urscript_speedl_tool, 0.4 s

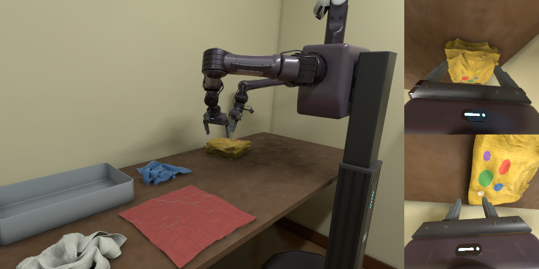R 194 374 1608, -27 94 -22, -37 -31 -88, 49. L 89 336 1346, 20 93 32, -85 0 52, 110. Base. Camera 1271, 0 25 97, 100 -2 0

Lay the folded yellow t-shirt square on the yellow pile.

speedl(in_tool([0.009, 0.030, -0.068, 0.05, 0.07, -0.62]), a=5) # right
rq_move(113) # right
speedl(in_tool([0.000, 0.000, 0.000, 0.00, 0.00, 0.00]), a=5) # left
rq_move(1) # left
set_base([0.000, 0.000, 0.000])
